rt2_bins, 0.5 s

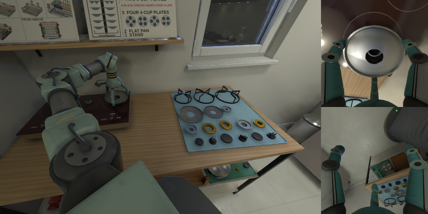R 345 -318 304, 0 0 -100, 0 100 0, 142, tips 0 -82 147, 71 41 147, -71 41 147. L 261 755 107, -3 12 -99, -37 92 12, 137, tips 0 77 148, 67 -39 148, -66 -38 148. Base. Head 50 40. Camera 77 67 559, 49 59 -65, 77 -64 0

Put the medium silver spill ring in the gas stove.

0 128 128 128 128 128 128 0 128 128 128 128 128 128 128 128 128 125 129 121 128 128 128 34 128 128 128 128 128 128 128 128 128 128 128 128 128 128
